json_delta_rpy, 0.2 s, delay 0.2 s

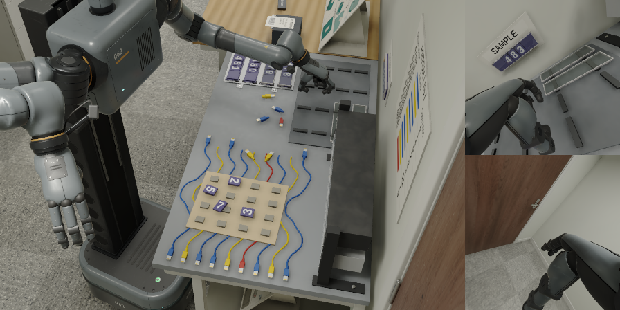R 358 -518 482, 0 0 -100, 71 -71 0, 96, tips 17 -13 122, 29 106 123, 6 107 125, -18 107 121. L 495 501 56, 1 -1 -100, -90 -43 0, 29, tips 17 -15 108, 27 -78 109, 6 -43 74, -13 -40 67. Base. Camera 900 -934 1296, -31 61 -73, 89 45 -1

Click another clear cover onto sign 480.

{"left": {"position": {"x": 36.0, "y": -20.1, "z": -3.5}}}
